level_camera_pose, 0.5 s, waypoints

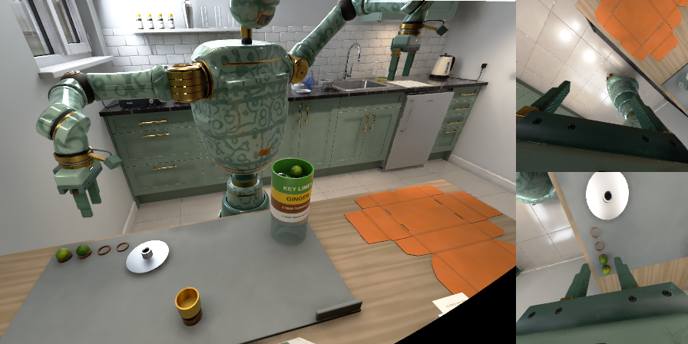R -427 366 461, -10 99 -3, 19 -1 -98, 44. L 496 133 885, 0 100 0, -76 0 -64, 110. Base. Camera 1366, -1 51 86, 100 2 0
R393591365490599497519499402044 L624533471500600500424500436110 B500500500

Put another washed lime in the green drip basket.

R374612363483599499502499400044
